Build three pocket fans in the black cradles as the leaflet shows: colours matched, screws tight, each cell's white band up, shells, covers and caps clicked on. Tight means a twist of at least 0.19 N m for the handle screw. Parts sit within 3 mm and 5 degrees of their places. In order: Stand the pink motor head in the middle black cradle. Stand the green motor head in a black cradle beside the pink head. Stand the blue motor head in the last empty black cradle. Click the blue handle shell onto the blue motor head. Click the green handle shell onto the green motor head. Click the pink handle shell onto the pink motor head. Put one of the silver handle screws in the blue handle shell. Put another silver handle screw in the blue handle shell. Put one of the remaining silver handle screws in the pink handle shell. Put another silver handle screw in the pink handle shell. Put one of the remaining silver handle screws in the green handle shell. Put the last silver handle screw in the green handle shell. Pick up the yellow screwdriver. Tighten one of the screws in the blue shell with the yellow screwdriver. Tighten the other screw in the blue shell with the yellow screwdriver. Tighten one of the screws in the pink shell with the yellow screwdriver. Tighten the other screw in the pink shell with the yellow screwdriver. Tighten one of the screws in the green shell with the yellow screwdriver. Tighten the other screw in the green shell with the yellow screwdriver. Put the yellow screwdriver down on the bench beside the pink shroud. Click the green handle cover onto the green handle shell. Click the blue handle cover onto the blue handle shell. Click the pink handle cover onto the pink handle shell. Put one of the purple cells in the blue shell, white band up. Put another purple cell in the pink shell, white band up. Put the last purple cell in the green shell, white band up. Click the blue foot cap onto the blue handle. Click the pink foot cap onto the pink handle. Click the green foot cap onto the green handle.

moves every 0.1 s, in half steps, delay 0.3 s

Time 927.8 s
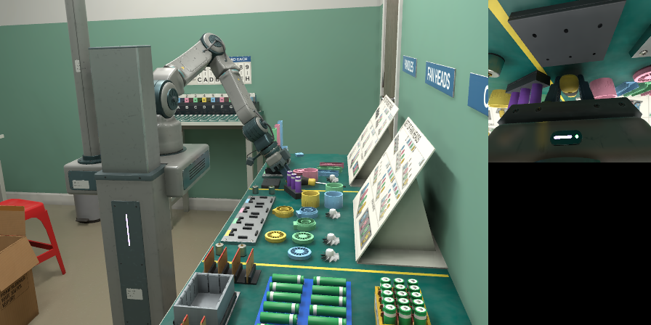C514 R542615640556582487521501598041e471499688

hold
hold
hold
R486480502500500500505
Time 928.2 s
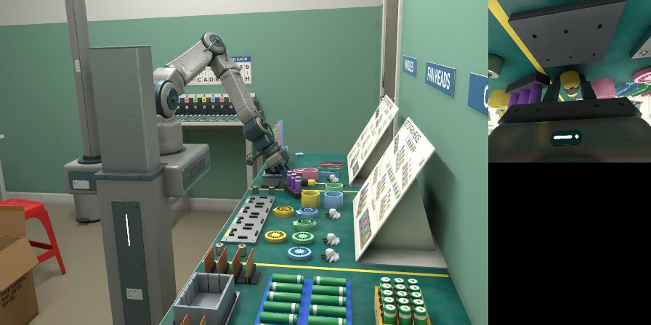C514 R542615640556582487521501598037e471499688

R475456508
R476428519500500502500
R488410530501502506500
R506394540503502510500
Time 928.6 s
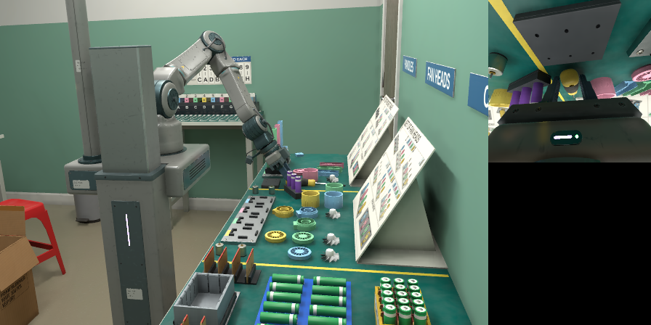C514 R539611641556582488521501598042e467494688

R519388548504502512500
R530392556504504512500
R540402567502504514500e523412374
R550428584502504514500
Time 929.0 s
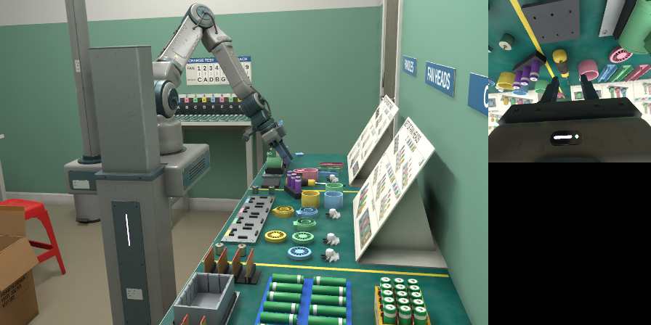C514 R539590649551585488521500598042e462467670

R556462597504504516500
R557514601504504516500
R554554593504502516500
R543586579504502514500
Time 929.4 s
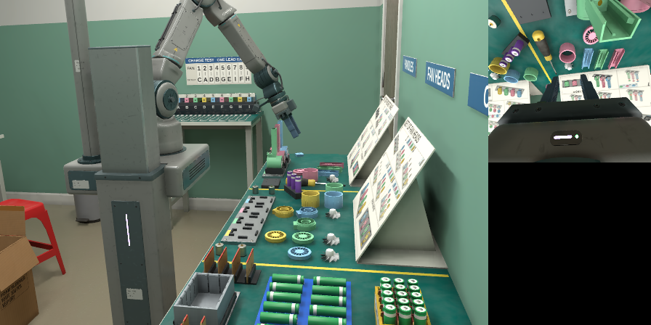C514 R549575666542590489524501597042e470457652

R535598564504502512500
R527596549503502510500
R524586539503502506500
R519572522
